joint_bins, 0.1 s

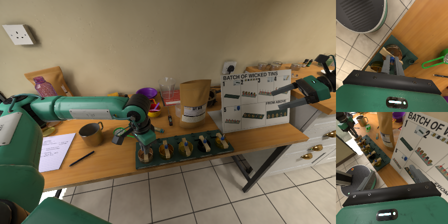R joints -61 135 53 72 164 -70 98, 696 -264 233, 3 77 -64, 100 -4 0, 100. L joints 85 56 -83 134 -90 94 -133, 412 214 72, 0 0 -100, 51 86 0, 12. Torso joints 463. Base. Head 18 38. Camera 136 26 517, 75 24 -62, 31 -95 0

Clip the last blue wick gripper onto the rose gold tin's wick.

128 128 128 128 128 128 128 232 128 128 128 128 128 128 128 0 128 128 128 128 128 128
